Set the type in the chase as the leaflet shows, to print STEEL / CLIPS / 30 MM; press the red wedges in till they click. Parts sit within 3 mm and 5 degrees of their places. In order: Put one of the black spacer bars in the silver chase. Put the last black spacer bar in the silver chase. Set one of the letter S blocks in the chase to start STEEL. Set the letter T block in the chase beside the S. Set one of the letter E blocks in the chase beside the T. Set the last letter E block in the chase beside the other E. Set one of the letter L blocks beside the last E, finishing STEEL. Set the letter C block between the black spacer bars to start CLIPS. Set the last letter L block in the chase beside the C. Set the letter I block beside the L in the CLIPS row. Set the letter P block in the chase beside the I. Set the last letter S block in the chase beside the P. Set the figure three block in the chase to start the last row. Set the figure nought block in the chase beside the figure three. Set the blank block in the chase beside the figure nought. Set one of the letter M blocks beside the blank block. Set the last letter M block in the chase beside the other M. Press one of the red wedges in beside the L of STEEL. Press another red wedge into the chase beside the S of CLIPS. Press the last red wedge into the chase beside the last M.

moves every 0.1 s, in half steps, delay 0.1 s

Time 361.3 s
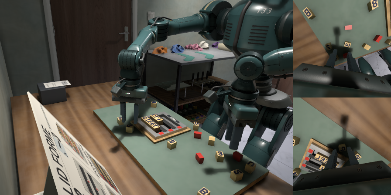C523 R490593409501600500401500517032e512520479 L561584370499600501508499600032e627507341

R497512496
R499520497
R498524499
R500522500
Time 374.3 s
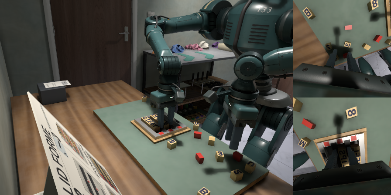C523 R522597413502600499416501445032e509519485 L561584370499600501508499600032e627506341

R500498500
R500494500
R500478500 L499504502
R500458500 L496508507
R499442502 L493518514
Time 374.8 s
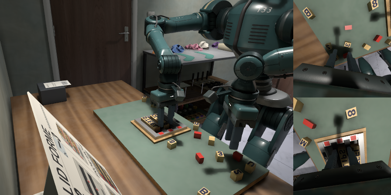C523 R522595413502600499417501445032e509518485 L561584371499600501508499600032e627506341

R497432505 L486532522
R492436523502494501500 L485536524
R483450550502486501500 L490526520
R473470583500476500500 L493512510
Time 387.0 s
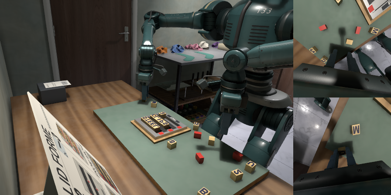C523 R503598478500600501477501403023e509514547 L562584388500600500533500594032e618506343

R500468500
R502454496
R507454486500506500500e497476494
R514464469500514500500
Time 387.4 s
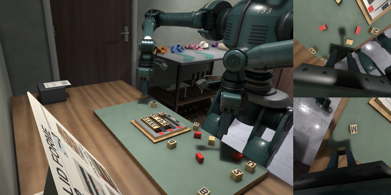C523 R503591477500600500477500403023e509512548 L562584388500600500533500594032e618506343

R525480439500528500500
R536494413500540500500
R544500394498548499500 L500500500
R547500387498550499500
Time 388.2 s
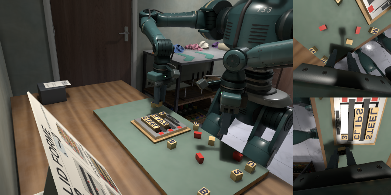C523 R519588440501600501427501432023e502512514 L562584388500600500533500594032e617506343

R525510443498526499500
R511510470498516499500
R503508490
R501504498
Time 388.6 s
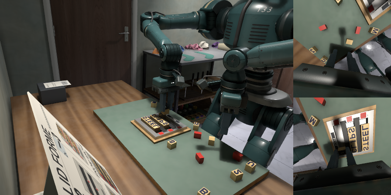C523 R523590430501600500416501445023e504515500 L562584388500600500533500594032e617505343

hold
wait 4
R500504500
R500508500
R500514500
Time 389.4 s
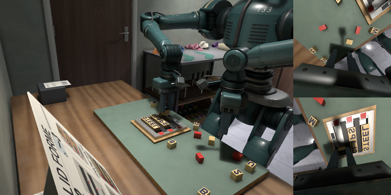C523 R523590430501600500416501445023e504515500 L562584388500600500533500594032e617505343

R497516501
R499516502
R500514500
R500512500
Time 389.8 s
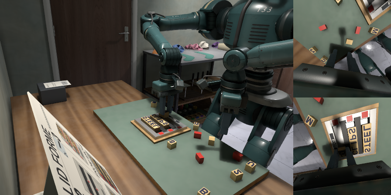C523 R523593430501600500416501445023e504517500 L562584388500600500533500594032e617505343

R499512502
R499512502
R499510502
R500506500
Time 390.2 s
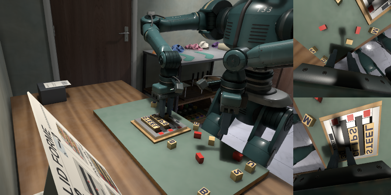C523 R523596430501600500416501445023e505518500 L562584388500600500533500594032e617505343

R500504500
hold
hold
R499502502500500500510
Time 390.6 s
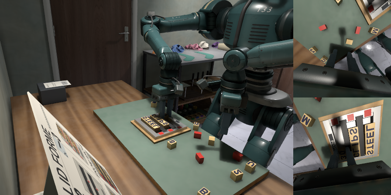C523 R523597430501600500416501445023e505519500 L562584388500600500533500594032e617505343

R499502502500500500509
R500500500
hold
hold
R500494500
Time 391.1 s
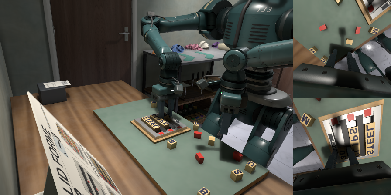C523 R523597430501600500416501445032e505519500 L562584388500600500533500594032e617505343

R500486500 L499502502
R500468500 L497506505
R499454502 L494514512
R494450512500506500500 L484526526
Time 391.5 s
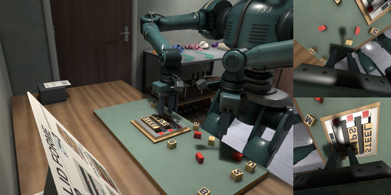C523 R523592430501600500416501445032e504517500 L561585389500600500533500594032e617506343

R488458528500514500500 L479536536
R477472558500528500500 L481532533
R464488587500542500500 L487520520
R454498611500552500500e497486614 L495508509
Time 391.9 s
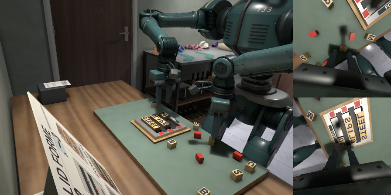C523 R519585438500600500409500458032e503512508 L558591395500600500533500594032e609509346

R451500621500558500500
R452500624500560500500
R452500624500560500500
R455502612501554498500
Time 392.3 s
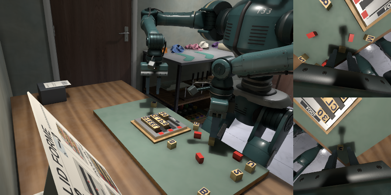C523 R509585463500600499400500498032e504511533 L557591395500600500533500594032e608511346

R463500593503544499500
R475500561502530501500
R485500533502516501500e513492527
R494500512
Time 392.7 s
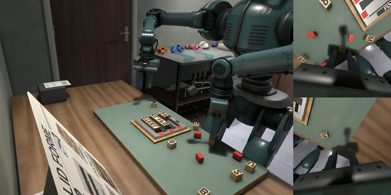C523 R502585480500600499403500526032e511511552 L558591396500600500533500594032e608511346

hold
R500502500500500500500 L500502500
hold
hold
L500506500
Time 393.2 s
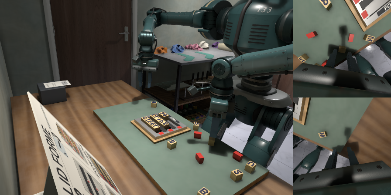C523 R502585481500600500404500527032e512510553 L557592396500600500533500594032e608510346

L500512500500498500500
L501522498
L501526498
L502524501
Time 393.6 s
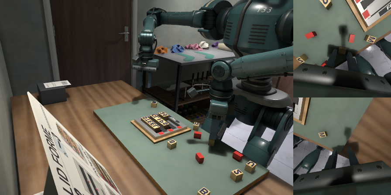C523 R502585481500600500404500527032e512510553 L557594395500600500532500595032e607512346

L500516500
L500508500
hold
hold
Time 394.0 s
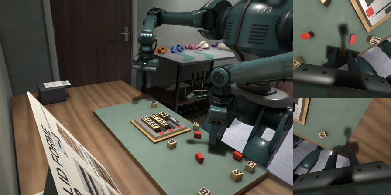C523 R502585481500600500404500527032e512510553 L558598395500600500532500595032e607514347

L500500500500500500482
hold
hold
hold
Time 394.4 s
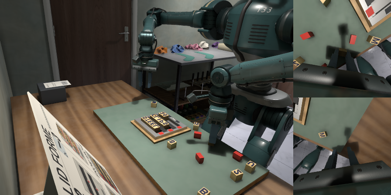C523 R502585481500600500404500527032e512510553 L558598395500600500532500595023e607514347

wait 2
L500494500
L500486500
L500468500
L498456504e502470496
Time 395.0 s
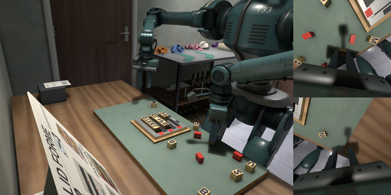C523 R502585481500600500404500527032e512510553 L558596395500600500532500595023e607513347

L487454511500506500500
L473462526500516500500
R500500500 L445478550500532500500
L419492573500546500500
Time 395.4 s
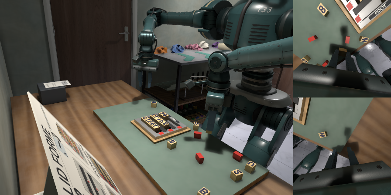C523 R502585481500600500404500527032e512510553 L554587399500600500539500592023e605508347

L403500592500556500500
L400502597500558500500
L407506592502554501500
L422508577501546503500
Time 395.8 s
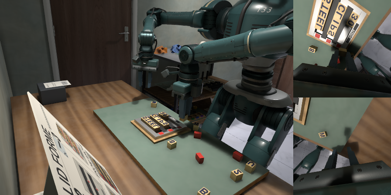C523 R502585481500600500404500527032e512510553 L534587418501600500571500570023e585510362

L446510551501532503500
L471510525499518502500
L489508508
L497506501
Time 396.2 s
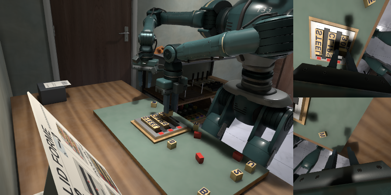C523 R502585481500600500404500527032e512510553 L525589427500600500584500554023e574513374

hold
hold
hold
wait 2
L498504499503500499500
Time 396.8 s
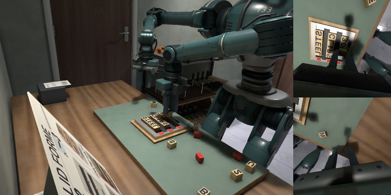C523 R502585481500600500404500527032e512510553 L525589427500600500584500554023e574513374

L498508499
L498514499
L500516500
L500516500
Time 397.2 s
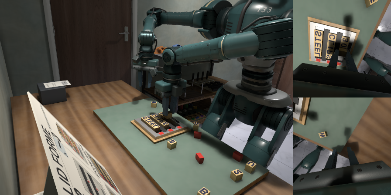C523 R502585481500600500404500527032e512510553 L524591427500600501584499554023e574515374

L499514502
L499512502
L499512502
L499510502
